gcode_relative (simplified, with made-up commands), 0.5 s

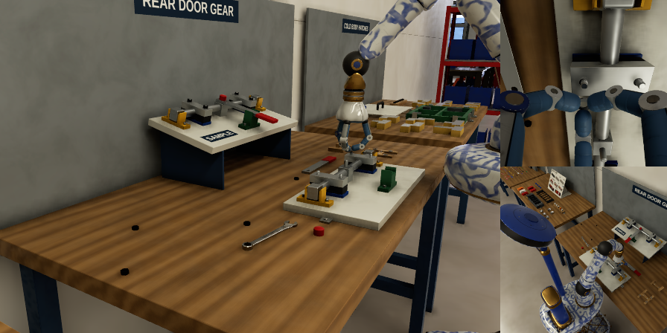R 489 89 81, 1 1 -100, -86 51 0, 10, tips 0 -13 133, 11 7 132, -11 6 133. Base. Camera 87 1317 376, 50 -82 -26, -85 -52 0

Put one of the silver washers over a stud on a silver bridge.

G91 G1 X-0.4 Y-14.6 Z-11.5 A0.0 B0.0 C0.0 S0.0
